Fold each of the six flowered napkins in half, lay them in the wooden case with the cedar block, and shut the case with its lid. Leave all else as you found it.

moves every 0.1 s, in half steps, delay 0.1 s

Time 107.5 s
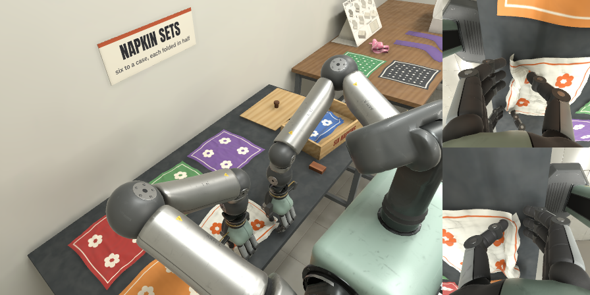C540 R530727417500600500574500432027t500476645i523522647m500521646r477521646e576609453 L496718386500600500426499568036t500528645i523474647m500474647r477474647e455606338

R501466498
R501466498
R501470498
R501482498
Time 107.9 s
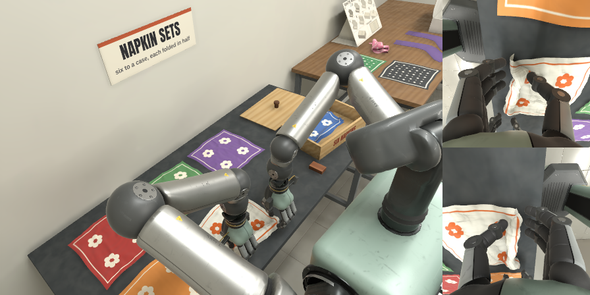C540 R530721417500600500574500432029t500476645i523523647m500523647r477522646e579605453 L496718386500600501426499568036t500528645i523474647m500474647r477474647e455606338

hold
hold
hold
R491498509 L493498507
R479498520 L481498516498500499500
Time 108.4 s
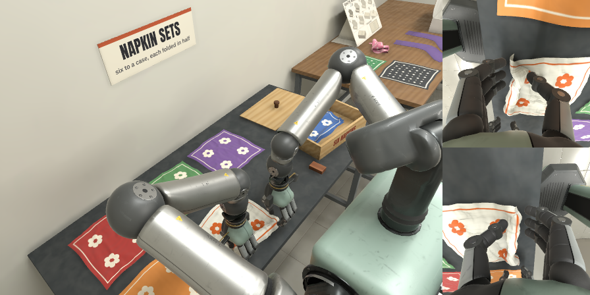C540 R530719417500600500574500432029t500476645i523523647m500523647r477522646e580604452 L496718386500600500426499568036t500528645i523474647m500474647r477474647e455606338

R463498533500498500500 L469498527498498499500
R450498543e480502493 L460498536e501502506
R447496548498498499500e477502491 L454498541498498499500e504502508
R446496550e474506492 L453498543e505504511
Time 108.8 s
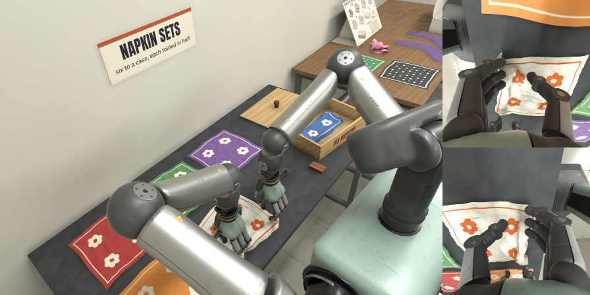C540 R523719425500600499574499433029t500476645i523523647m500523647r477522646e578604452 L489718392500600500426500567036t500528645i523474647m500474647r477474647e455607338

R445496552 L454498541e504508512
R445496552500498500500 L453496543500498500500e506508516
R446496550e466528496 L453496543500498497500e506508519
R446496550500498500500e465534498 L453496543
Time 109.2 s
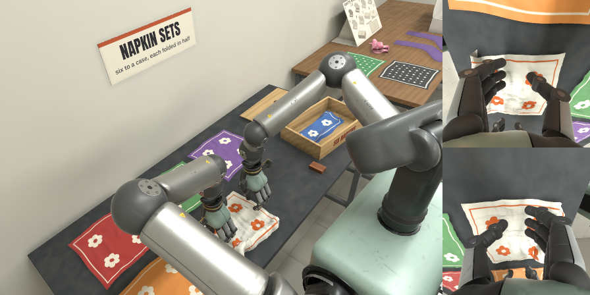C540 R510718436501600499575498434029t500476645i523523647m500523647r477522646e572606450 L479718401501600499425502566036t500528645i523474647m500474647r477474647e456608341

R446498550 L454498541500498500500
R448496547500498500500 L456498538
R460496536 L465498529500498500500
R471496524500500500500 L476496520
